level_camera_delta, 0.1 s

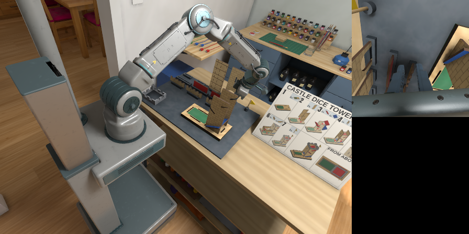R 358 635 792, -22 96 19, -40 9 -91, 22. Base. Camera 754, 6 71 70, 100 -9 0

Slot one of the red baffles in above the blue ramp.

R483512537483527489500 B500500500
